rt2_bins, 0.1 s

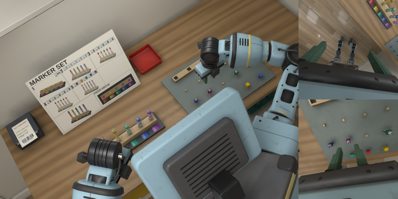R 369 -516 130, 1 0 -100, -50 -87 0, 32. L 423 54 423, 0 0 -100, 0 -100 0, 110. Base. Camera 92 228 1481, 30 -36 -88, -89 -43 -13

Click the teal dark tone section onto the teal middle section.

0 118 112 124 128 128 128 182 128 128 128 128 128 128 0 128 128 128
